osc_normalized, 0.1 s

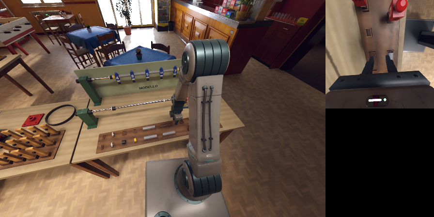R 437 13 99, 0 0 -100, -99 -13 0, 34. Base. Camera 1 143 766, 65 -6 -76, -9 -100 0

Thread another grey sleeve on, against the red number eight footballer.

[-0.087, 0.078, -0.061, 0.000, 0.000, 0.000, 0.38, 0.000, 0.000, 0.000]
